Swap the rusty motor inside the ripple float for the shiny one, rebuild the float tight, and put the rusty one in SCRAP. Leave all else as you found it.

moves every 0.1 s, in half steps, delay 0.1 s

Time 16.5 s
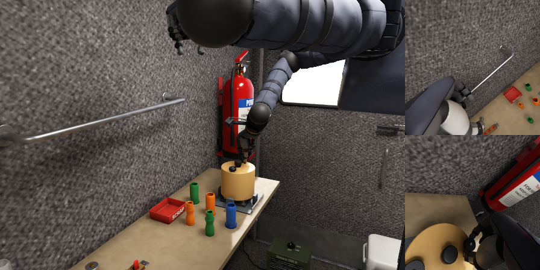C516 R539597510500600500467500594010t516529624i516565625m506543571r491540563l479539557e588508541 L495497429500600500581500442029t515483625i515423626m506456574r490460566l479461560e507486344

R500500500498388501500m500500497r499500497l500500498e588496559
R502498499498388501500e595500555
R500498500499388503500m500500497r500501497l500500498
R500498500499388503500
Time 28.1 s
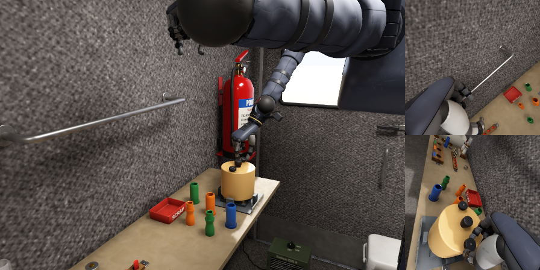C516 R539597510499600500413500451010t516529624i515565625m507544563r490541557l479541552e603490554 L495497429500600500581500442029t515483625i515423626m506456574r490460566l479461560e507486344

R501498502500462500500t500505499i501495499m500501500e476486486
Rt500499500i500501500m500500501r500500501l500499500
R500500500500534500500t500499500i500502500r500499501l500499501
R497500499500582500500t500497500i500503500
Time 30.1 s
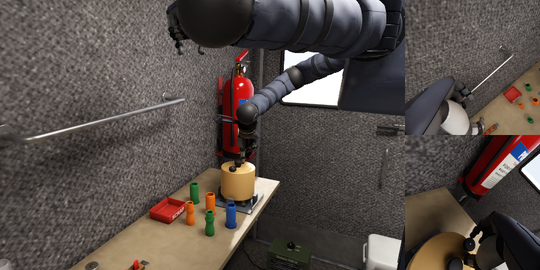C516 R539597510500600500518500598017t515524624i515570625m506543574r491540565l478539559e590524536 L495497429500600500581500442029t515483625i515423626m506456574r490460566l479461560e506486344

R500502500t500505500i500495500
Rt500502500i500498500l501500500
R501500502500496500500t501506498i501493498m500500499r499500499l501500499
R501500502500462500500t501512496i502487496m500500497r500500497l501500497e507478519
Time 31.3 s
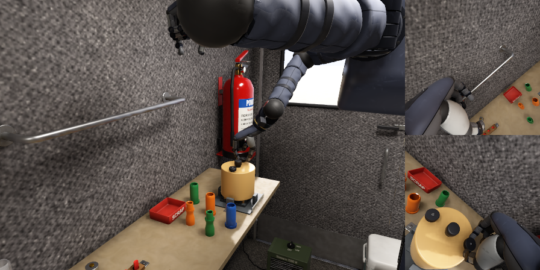C516 R539597510500600500405500531010t516529624i515565625m506544567r491540559l479540554e605506553 L495497429500600500581500442029t515483625i515423626m506456574r490460566l479461560e507486344

R500500500498390501500m500500497l500501498
R500500500498408501500m500501498r499501499l500501498
R500500500498432501500
R500500500499444498500
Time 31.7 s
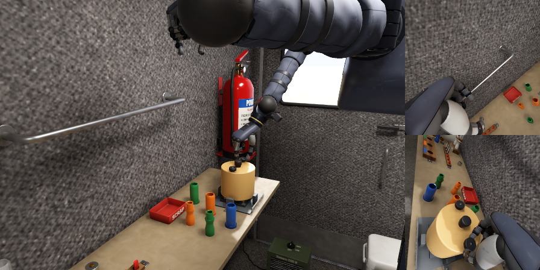C516 R539597510499600500409500459010t516529624i515565625m506544564r490541557l478542551e605492555 L495497429500600500581500442029t515483625i515423626m506456574r490460566l479461560e507486344

R499498498500446500500t501512497i502486496m500500499r500501499
R500498500500462500500t500506499i501494499e478486487
Rt500499500i500501500m500500501r500499500
R502500499497530499500t500499500i500502500m500500501r500499501
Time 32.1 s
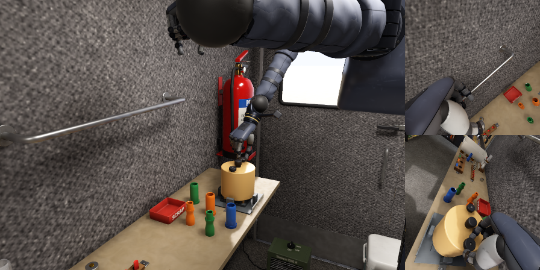C516 R539597510500600501426500432012t516529624i515566625m506545563r490542556l478542551e597486551 L495497429500600500581500442029t515483625i515423626m506456574r490460566l479461560e507486344

R499500498498578501500t500497500i500503500
R499500498500604500500e553558528
R502500499500612500500
R503500501501612497500e515572501
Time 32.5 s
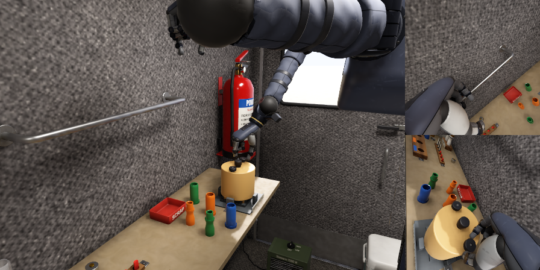C516 R539597510500600500401500483016t515525624i515569625m506545564r490541557l478542551e604492554 L495497429500600500581500442029t515483625i515423626m506456574r490460566l479461560e507486344

R501498502502612499500t500499500m500499505r500500503l501498502e478558480
R497498499502612499500r500500504l501497503
R497500499500612500500m500499507l500499505e453564458
R500502500502612499500m500500505r500501504l500499503
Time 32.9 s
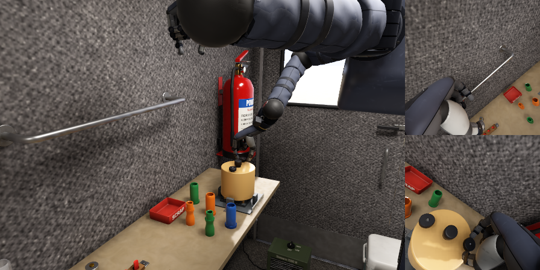C516 R539597510500600499421501562017t515525624i515569626m506544568r490541560l479539553e603506552 L495497429500600500581500442029t515483625i515423626m506456574r490460566l479461560e507486344

R500500500502612499500m500500505r500500504l500500502e450558446
R501500497502612499500t500499500m500500502r500500503l500500502
R499500498502612499500t500501500i500498500m500500502r500499503l500500504e462552444
R501502497499580498500t500505500i500495500
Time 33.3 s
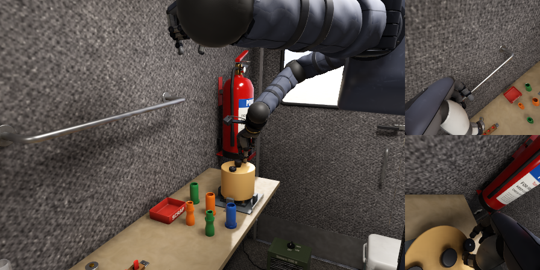C516 R539597510500600500492500600017t515524624i515569626m506543573r490541564l478539557e593519541 L495497429500600500581500442029t515483625i515423626m506456574r490460566l479461560e506486344

R499500498i500495500l501500502
R500500500502506499500i500495500
Ri500495499
R500500500500466500500t501509498i501490497m500500498r500500498l500500498
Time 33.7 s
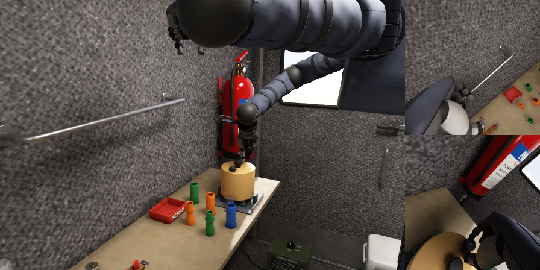C516 R539597510500600500518500598013t515527625i515566626m506543574r490540566l479539560e590524536 L495497429500600500581500442029t515483625i515423626m506456574r490460566l479461560e507486344

R500500500500422500500t501515496i502485495m500500497r500500497e521462539
R500498500500396500500t501515495i502485495m500500497l501500497
R500498500500390500500t501516495i503484495m500500497r500500497e540442556
R502498499498388501500m500500497r500500497l501501497
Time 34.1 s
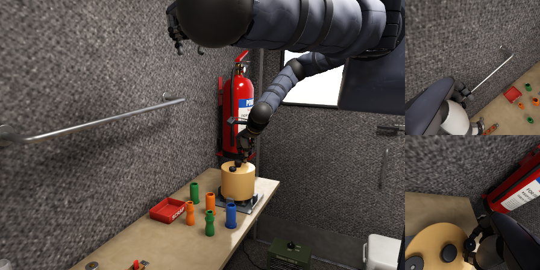C516 R539597510500600501461500592010t516529624i515564625m506543571r490540563l479539557e594517542 L495497429500600500581500442029t515483625i515423626m506456574r490460566l479461560e507486344

R502498499498388501500t500516496m500500497r500500497e550438550
R500500500498390501500t500515496i502484495m500500497r500500497l500500498
R500500500500390500500m500500497r500500497l500500498e554454538
R502498499500388500500e527444522
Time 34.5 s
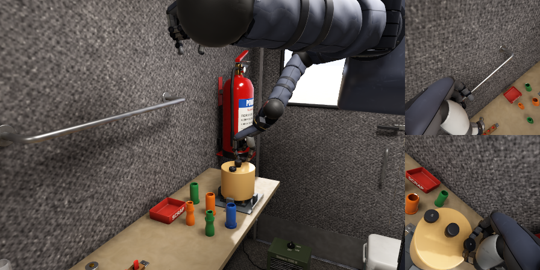C516 R539597510500600500406500533010t516529624i515564625m507543567r490540560l479540554e604505553 L495497429500600500581500442029t515483625i515423626m506456574r490460566l479461560e507486344

R502500499498390501500m500500497r500501498l500501498
R500500500498406501500
R498498501498426501500
R498498501497440499500m500501499r499501499l500501499
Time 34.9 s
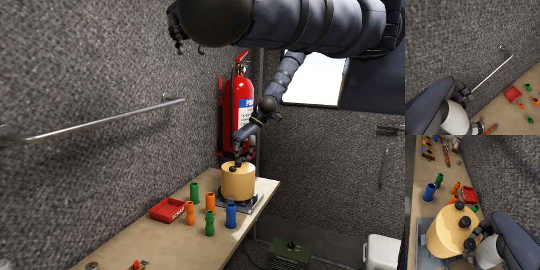C516 R539597510499600501408500460010t516529624i515564625m507543564r491541557l479541552e605492555 L495497429500600500581500442029t515483625i515423626m506456574r490460566l479461560e507486344

R498498501497446499500t499513496i502486496
R500498500500462500500t500505499i501494499r500501500e478488487
Rt500499500i500501500m500499501r501499501l500499501
Rt500498500i500502500
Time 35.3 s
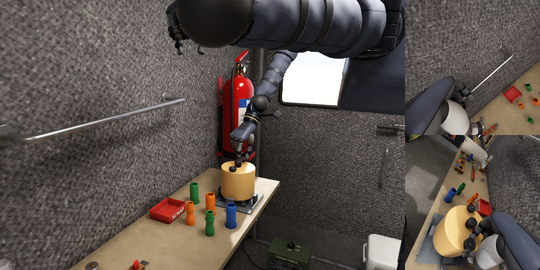C516 R539597510500600500427500432012t516528624i515565626m507544563r490542557l478542551e597485550 L495497429500600500581500442029t515483625i515423626m506456574r490460566l479461560e507486344

Rt500497500i500503500
R500500500t500497500i500503500
hold
R500500500500502500500t499499500m500500504r500499502l500500502
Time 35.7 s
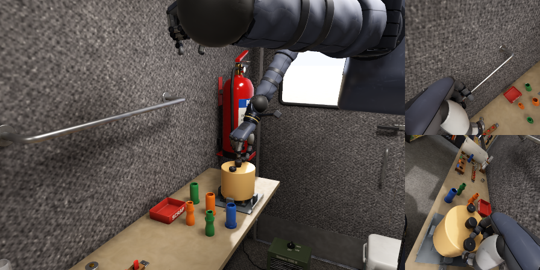C516 R539597510500600500427500432016t516525624i515569626m507543564r491540558l478540552e597486551 L495497429500600500581500442029t515483625i515423626m506456574r490460566l479461560e507486344

R500500500500538500500m500500506r499501504
R499500498500582500500m500500506r499500505l501499505
R501500497500606500500m500500502l500500503e555562529
R503498501500610500500m500500502r500499503l500500503
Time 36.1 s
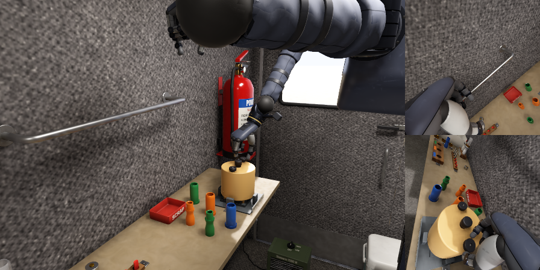C516 R539597510500600500406500465017t516524624i515570626m507543570r490540562l479540556e601488553 L495497429500600500581500442029t515483625i515423626m506456574r490460566l479461560e507486344

R503500503500612500500m500500502r500500502l500500502e534596505
R499500503500612500500r500500502
R498500501502612499500m499500502r500500502
R497500499502612499500m499500502l501500501e451568454
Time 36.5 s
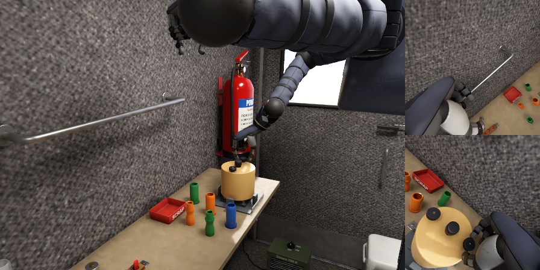C516 R539597511500600499411501546017t515524624i515570626m507543572r490540565l478540558e608506554 L495497430500600500581500442029t515483625i515423626m506456574r490460566l479461560e507486344

R499500498502612499500m500501502
R499500498502612499500l500499501e443550442
R499500498502612499500e444544440
R497500499503610501500t499502500i500496500
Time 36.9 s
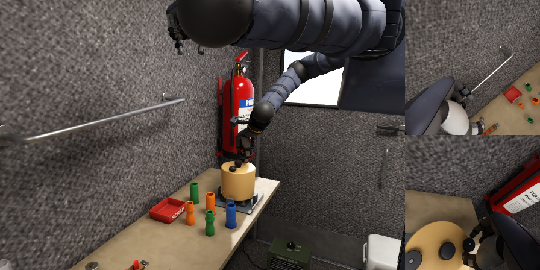C516 R539597510500600500474501597018t515524624i515570626m507543574r490540566l479539559e598519544 L495497429500600500581500442029t515483625i515423626m506456574r490460566l479461560e506486344

R497502497500574500500t499505500i500494500
R497502499500530500500t500505500i500494500
Rt500504500i500498500
R502500499500496500500t501504499i501494498
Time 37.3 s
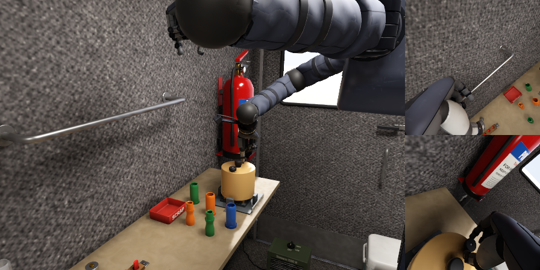C516 R539597510500600500519500598012t515527625i515566626m507544574r490540566l478539560e592527536 L495497429500600500581500442029t515483625i515423626m506456574r490460566l479461560e506486344

R500500500500462500500t501510497i502488496m500500497r500501498l501501498e505476519
R498500501500418500500t501515495i502483494r500500497
R500498500500394500500m500500497r500500497l501501497e533446554
R502498499500390500500t501515496i503484496m500500497r500500497
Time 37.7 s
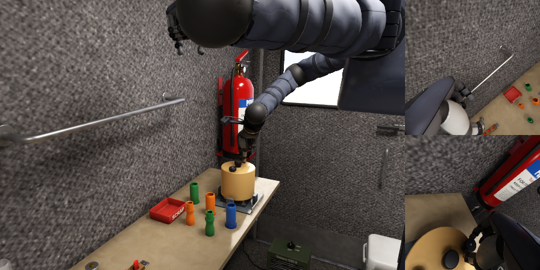C516 R539597510500600500479500598011t515528624i515564625m507544572r490540564l479540558e594522540 L495497429500600500581500442029t515483625i515423626m506456574r490460566l479461560e506486344

R500498500500388500500m500500497r500500497l500500498e548440555
R500498500500388500500m500500497r500500497l500500498
R502500499498390501500e551436545
R502500499498390501500m500500497r500500497l500501498
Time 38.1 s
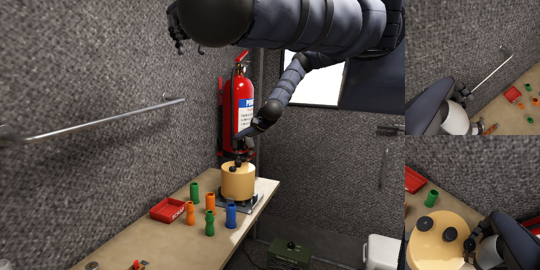C516 R539597510501600501414500550011t516528624i516564626m507544568r490540560l479540555e603510551 L495497429500600500581500442029t515483625i515423626m506456574r490460566l479461560e507486344

R502500499498388501500e532448524
R500500500498390501500i502484495m500500497r500501497l500501498
R501500502498418501500
R501500502498450501500m500501498l500501498
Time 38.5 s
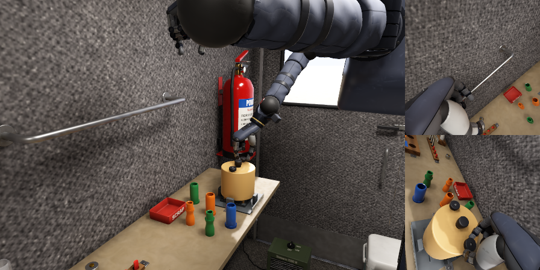C516 R539597510500600501404500473011t515529624i516564626m507544565r490540558l478541553e609497556 L495497430500600500581500442029t515483625i515423626m506456574r490460566l479461560e507486344

R498500501497468499500m500501498r499501499
R500500500499474498500
R501500502500474500500
R498500501500474500500t501514496i502485495r500502499
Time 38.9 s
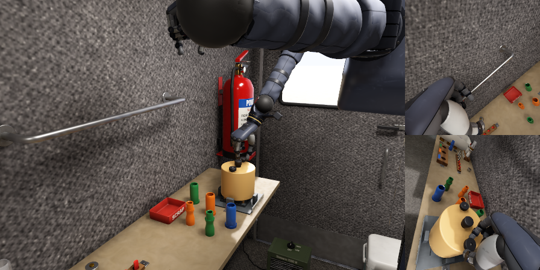C516 R539597510500600500414500450011t515529624i516564626m507545563r490541556l478542551e602489553 L495497429500600500581500442029t515483625i515423626m506456574r490460566l479461560e507486344

R498500501500474500500
R498498501500474500500e486494492
R501498502500480500500t500507498i501493498r500499500
Rt499500500i500501500
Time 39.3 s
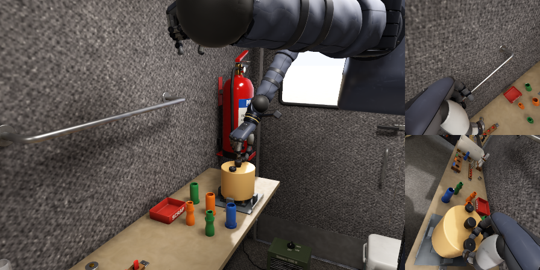C516 R539597510500600500424499435011t516528624i516564626m507545563r490543556l478542551e598486551 L495497429500600500581500442029t515483625i515423626m506456574r490460566l479461560e507486344

R500500500500526500500t499498500i500501500
R499500498500572500500t499497500i500502500
R499498498500602500500t500496500i500503500e542544523
R502498499500610500500i500504500e553582523
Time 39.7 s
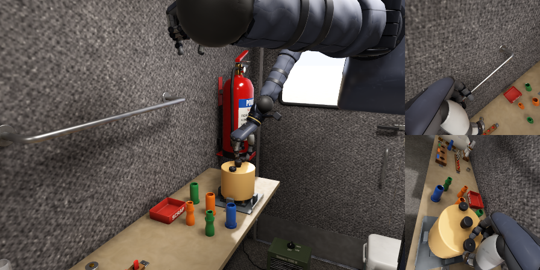C516 R538597510500600500408499461016t515525624i516567626m507545563r490542556l478542551e600487552 L495497429500600500581500442029t515483625i515423626m506456574r490460566l479461560e507486344

R505502502501612497500e528584507
R503502503502612499500t500501500m500499505r500500503l500499501e488570485
R497498499502612499500m500498507r500499503l501498505
R499500498502612499500m500498508r500499507l500499504e453564458
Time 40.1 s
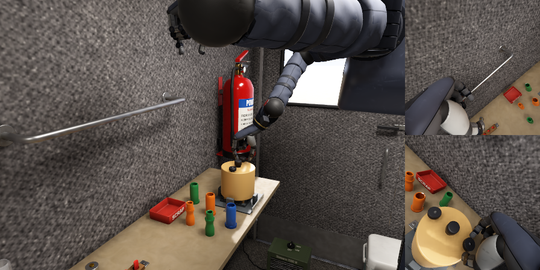C516 R539597511500600500409500542018t516524624i516570626m507544565r490542557l478541552e605502554 L495497430500600500581500442029t515483625i515423626m506456574r490460566l479461560e507486344

R499502498502612499500i499500500m499500506l501498504e448558451
R501502497500612500500m499501504r500500503l501498503
R502500499500612500500m500500502r500500502l501499503e456558444
R502500499501612497500m500500502r500500502
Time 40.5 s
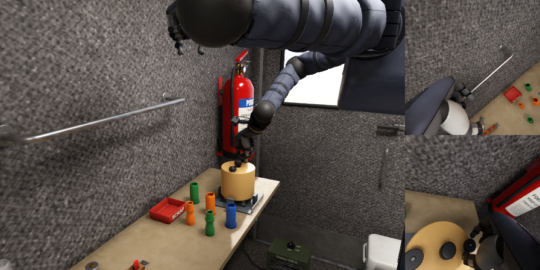C516 R539597510499600499470500595018t516524624i515570626m506543573r490541563l479539557e596516544 L495497429500600500581500442029t515483625i515423626m506456574r490460566l479461560e507486344

R501500497501584497500r500500502
R501502497501538497500r500500502l500500501
Rl500500501
R502500499
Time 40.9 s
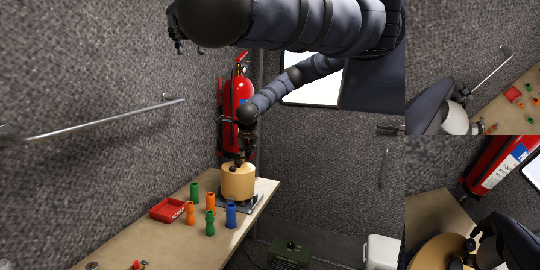C516 R539597510500600500518500598017t516524624i515570626m506543574r490540566l479539559e591524536 L495497429500600500581500442029t515483625i515423626m506456574r490460566l479461560e507486344

Ri500498500
Rt499505500i500494500
Ri500493500
hold
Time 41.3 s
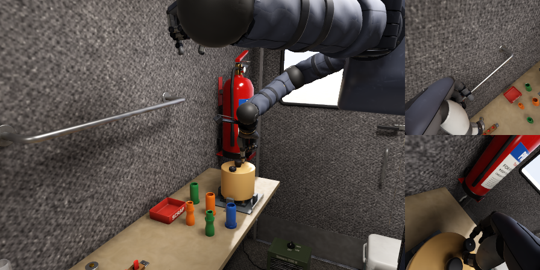C516 R539597510500600500518500598014t515526624i515567626m506543574r490540566l479539559e590524536 L495497429500600500581500442029t515483625i515423626m506456574r490460566l479461560e507486344

Ri501495498
R503500501500472500500t501509498i502489497m500500498r500500498l500500498e505482515
R500500500498426501500t502515496i503484495m500500497r500500497l501500497
R500498500498398501500t501515495m500500497e529448551
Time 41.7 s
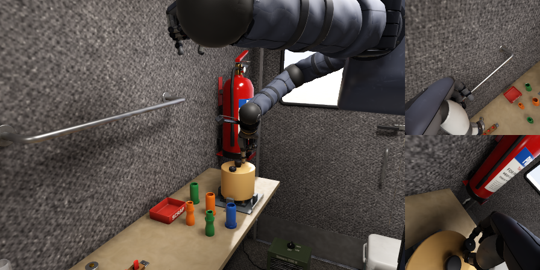C516 R539597510500600500502500600011t515528625i515565625m506543573r490541565l479539558e591523537 L495497429500600500581500442029t515483625i515423626m506456574r490460566l479461560e507486344

R502498499501390502500t501516495i502484495m500500497r500500497l501501497
R500498500501390502500m500500497r500500497e545442554
R500498500500390500500m500500497l500500498
R500500500499388498500m500500497r500500497l500500498e553442545
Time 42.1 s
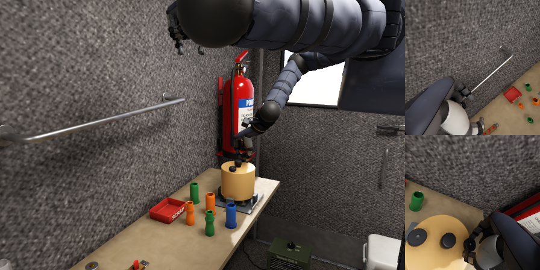C516 R539597510500600501429500570010t516529624i515564625m506543569r490540561l479540555e599511548 L495497429500600500581500442029t515483625i515423626m506456574r490460566l479461560e506486344

R502500499498388501500e557452539
R502498499498390501500t500515496m500500497r500501497l500501498e533440526
R500498500498390501500
R498500501498404501500m500500497r500501498l500501498
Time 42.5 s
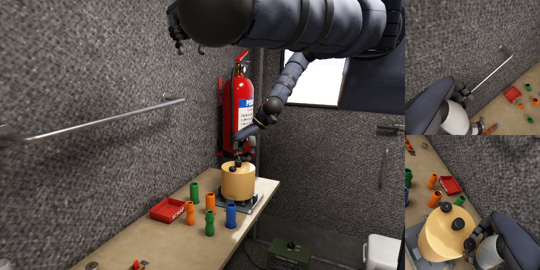C516 R539597510500600501400500494010t516529624i515565625m506544566r490541558l479540553e608500555 L495497430500600500581500442029t515483625i515423626m506456574r490460566l479461560e507486344

R498500501498426501500
R500498500499442498500
R498498501500448500500m500501499r499501499l500501499
R501498502498460501500t500508498i502491498r500501500e476486486
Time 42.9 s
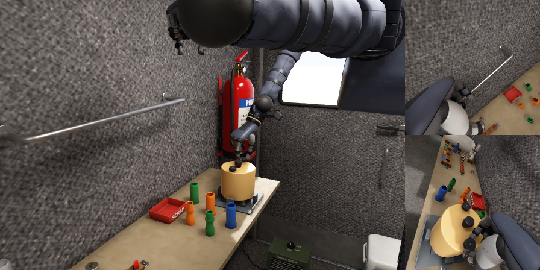C516 R539597510500600501418500443010t516529624i515564625m507544564r490541557l478541551e601487553 L495497429500600500581500442029t515483625i515423626m506456574r490460566l479461560e507486344

R501498502499480498500t500500499i500501500m500500501r500500501l500500501
R500500500499518498500t500498500i500501500m500499501r500499501l500499501
R499500498500568500500t500497500i500502500e535524521
R499498498500602500500t500497500i500503500
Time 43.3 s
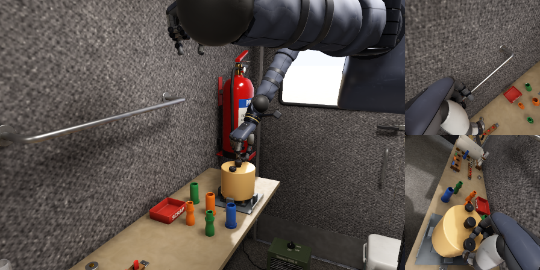C516 R539597510500600500418500443014t516526624i515566626m507544564r490541557l478541552e598485551 L495497429500600500581500442029t515483625i515423626m506456574r490460566l479461560e507486343

R500498500500612500500
R503500501500612500500e539598509
R501500502502612499500i500501500m500500504r500500503l501499503
R501500502502612499500t499500500m500500506r500500504
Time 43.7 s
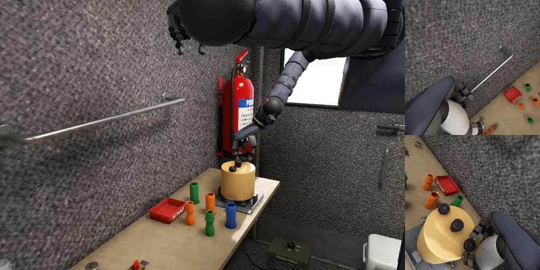C516 R539597510500600499402500520017t516524624i515569626m507543564r490541557l478541552e607500555 L495497429500600500581500442029t515483625i515423626m506456574r490460566l479461560e507486343

R499498498503612501500m500500506r500499503e460572459
R499502498502612499500m500500505r500500502l500499505e447564449
R499500498500612500500m500500504r500500502e443552444
R500500500500614500500r500500502e447546443
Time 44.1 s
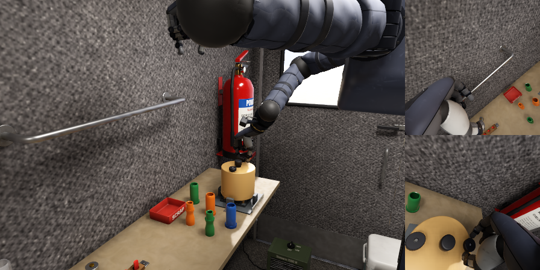C516 R539597510500600499449500586017t515524624i515570626m507543572r490541562l478539557e601516548 L495497429500600500581500442029t515483625i515423626m506456574r490460566l479461560e506486344

R500500500502614499500r500500502
R501500497501586497500t500504501i500494500m500501501r500500503l501500501
R501500497501542497500
Rt500504500i500494500
